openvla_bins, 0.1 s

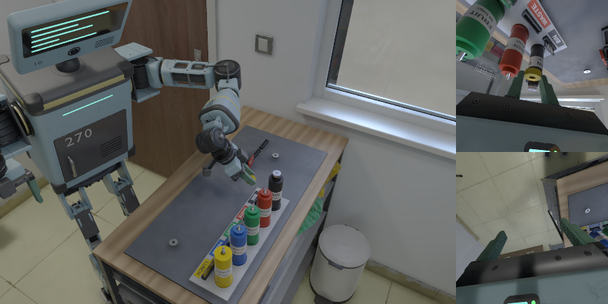R -505 144 870, 7 80 59, 59 -51 63, 110. L 75 84 1215, 61 57 55, -10 -64 76, 32. Base. Camera 1025, 0 -77 -64

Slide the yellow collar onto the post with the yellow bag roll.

128 128 128 128 128 128 255 122 136 112 128 134 134 60 128 128 128
